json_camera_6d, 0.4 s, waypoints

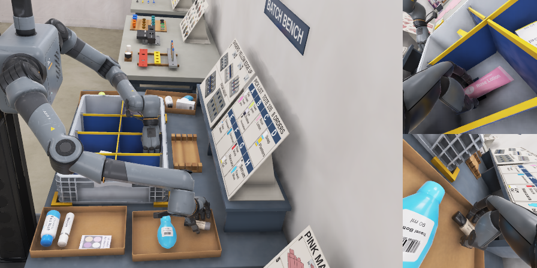R -11 299 1324, 26 81 53, 13 -57 81, 42, tips 16 17 124, 26 75 125, 6 75 125, -15 74 121. L -222 98 1607, -12 79 60, -22 -61 76, 31, tips 16 -24 123, 26 -72 124, 6 -71 124, -15 -69 121. Base. Camera 972, 9 -85 -52
{"right": {"position": [-0.011, 0.299, 1.324], "rotation": [-0.957, 0.143, 0.254, 0.129, -0.575, 0.808], "gripper": 0.042, "thumb": [0.016, 0.017, 0.124], "index": [0.026, 0.075, 0.125], "middle": [0.006, 0.075, 0.125], "ring": [-0.015, 0.074, 0.121]}, "left": {"position": [-0.222, 0.098, 1.607], "rotation": [-0.968, 0.038, -0.247, -0.218, -0.607, 0.764], "gripper": 0.031, "thumb": [0.016, -0.024, 0.123], "index": [0.026, -0.072, 0.124], "middle": [0.006, -0.071, 0.124], "ring": [-0.015, -0.069, 0.121]}, "base": [0.000, 0.000, 0.000]}

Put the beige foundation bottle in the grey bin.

{"right": {"position": [-0.011, 0.300, 1.325], "rotation": [-0.957, 0.140, 0.253, 0.128, -0.577, 0.806], "gripper": 0.013, "thumb": [0.017, 0.029, 0.122], "index": [0.025, 0.063, 0.124], "middle": [0.006, 0.065, 0.124], "ring": [-0.014, 0.064, 0.121]}, "left": {"position": [-0.220, 0.081, 1.597], "rotation": [-0.969, 0.039, -0.245, -0.218, -0.607, 0.764], "gripper": 0.036, "thumb": [0.016, -0.021, 0.123], "index": [0.026, -0.075, 0.125], "middle": [0.006, -0.074, 0.125], "ring": [-0.015, -0.073, 0.121]}, "base": [0.000, 0.000, 0.000]}
